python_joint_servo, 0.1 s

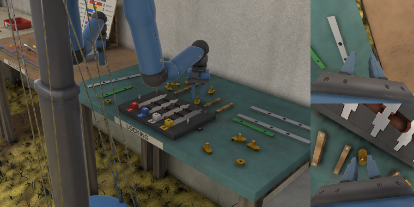R joints -9 8 91 0 -99 -31, 486 -151 41, 1 0 -100, -65 76 -1, 28. L joints 33 -2 113 0 -111 -65, 358 400 91, 0 0 -100, 52 85 0, 37. Torso joints 787. Base. Camera -714 -1145 769, 61 65 -44, 73 -69 0
right.servo_j([-0.156, 0.146, 1.594, 0.000, -1.730, -0.548])
right.gripper.move(0.028)
left.servo_j([0.584, -0.039, 1.970, -0.001, -1.930, -1.136])
left.gripper.move(0.037)
torso.move(0.787)
base.move(0.000, 0.000, 0.000)

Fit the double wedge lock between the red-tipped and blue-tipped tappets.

right.servo_j([-0.157, 0.146, 1.559, 0.000, -1.695, -0.548])
right.gripper.move(0.000)
